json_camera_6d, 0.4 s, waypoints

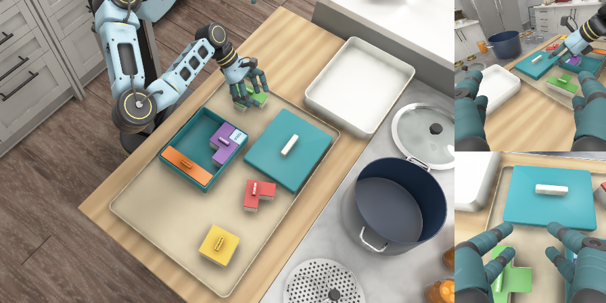R 86 -164 1146, 59 64 49, -50 77 -41, 41, tips 19 -28 131, 19 28 131, -19 28 131, -19 -28 131. L 144 -483 1172, 16 97 -20, -98 18 6, 112, tips 19 66 131, 19 -66 131, -19 -66 131, -19 66 131. Base. Camera 1065, 2 -46 -89
{"right": {"position": [0.086, -0.164, 1.146], "rotation": [0.640, 0.006, -0.768, -0.498, 0.765, -0.408], "gripper": 0.041, "thumb": [0.019, -0.028, 0.131], "index": [0.019, 0.028, 0.131], "middle": [-0.019, 0.028, 0.131], "ring": [-0.019, -0.028, 0.131]}, "left": {"position": [0.144, -0.483, 1.172], "rotation": [-0.097, -0.183, -0.978, -0.982, 0.179, 0.063], "gripper": 0.112, "thumb": [0.019, 0.066, 0.131], "index": [0.019, -0.066, 0.131], "middle": [-0.019, -0.066, 0.131], "ring": [-0.019, 0.066, 0.131]}, "base": [0.000, 0.000, 0.000]}

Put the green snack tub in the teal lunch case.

{"right": {"position": [0.075, -0.213, 1.203], "rotation": [0.623, 0.025, -0.781, -0.532, 0.746, -0.401], "gripper": 0.041, "thumb": [0.019, -0.029, 0.131], "index": [0.019, 0.029, 0.131], "middle": [-0.019, 0.029, 0.131], "ring": [-0.019, -0.029, 0.131]}, "left": {"position": [0.145, -0.484, 1.172], "rotation": [-0.096, -0.183, -0.978, -0.982, 0.178, 0.063], "gripper": 0.112, "thumb": [0.019, 0.066, 0.131], "index": [0.019, -0.066, 0.131], "middle": [-0.019, -0.066, 0.131], "ring": [-0.019, 0.066, 0.131]}, "base": [0.000, 0.000, 0.000]}
